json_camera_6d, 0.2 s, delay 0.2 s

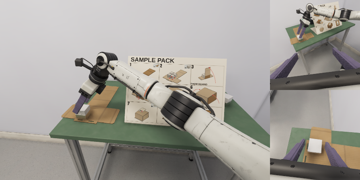R -246 69 590, -56 67 49, 17 -48 86, 74. L -327 125 172, 49 11 87, 84 20 -50, 128. Base. Head -20 29. Camera 416, 0 -87 -49
{"right": {"position": [-0.246, 0.069, 0.590], "rotation": [-0.807, -0.570, -0.155, 0.174, -0.481, 0.859], "gripper": 0.074}, "left": {"position": [-0.327, 0.125, 0.172], "rotation": [0.234, -0.972, -0.004, 0.842, 0.204, -0.499], "gripper": 0.128}, "base": [0.000, 0.000, 0.000], "head": [-0.352, 0.510]}

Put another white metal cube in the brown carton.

{"right": {"position": [-0.203, 0.058, 0.533], "rotation": [-0.865, -0.491, -0.099, 0.175, -0.480, 0.859], "gripper": 0.077}, "left": {"position": [-0.326, 0.125, 0.172], "rotation": [0.234, -0.972, -0.004, 0.842, 0.205, -0.499], "gripper": 0.128}, "base": [0.000, 0.000, 0.000], "head": [-0.352, 0.510]}
